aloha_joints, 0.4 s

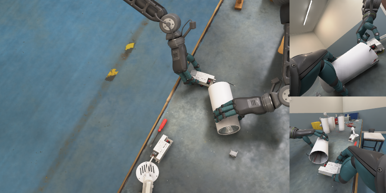R joints 50 1 -98 72 5 -36 118, 454 239 36, -7 62 -78, 99 10 -1, 34, tips 14 22 124, 23 71 126, 6 71 125, -10 43 56. L joints 35 43 -42 36 139 -68 -112, 572 405 44, 27 -43 -86, -44 74 -51, 93, tips 15 7 124, 21 -101 126, 4 -101 125, -13 -102 121. Torso joints 409. Base. Camera 1242 498 1352, -42 -27 -87, -42 90 -8
[0.608, 0.757, -0.729, 0.633, 2.423, -1.194, -1.955, 0.97, 0.015, 0.007, 0.124, 0.021, -0.101, 0.126, 0.004, -0.101, 0.125, -0.013, -0.102, 0.121, 0.867, 0.017, -1.713, 1.255, 0.081, -0.634, 2.065, 0.36, 0.014, 0.022, 0.124, 0.023, 0.071, 0.126, 0.006, 0.071, 0.125, -0.010, 0.043, 0.056, 0.409, 0.000, 0.000, 0.000]

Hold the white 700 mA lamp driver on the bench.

[0.605, 0.754, -0.730, 0.652, 2.416, -1.176, -1.944, 0.66, 0.015, -0.007, 0.126, 0.021, -0.094, 0.126, 0.004, -0.092, 0.125, -0.013, -0.090, 0.121, 0.867, 0.018, -1.712, 1.256, 0.081, -0.634, 2.066, 0.20, 0.017, 0.051, 0.115, 0.022, 0.055, 0.121, 0.005, 0.058, 0.120, -0.010, 0.043, 0.056, 0.409, 0.000, 0.000, 0.000]
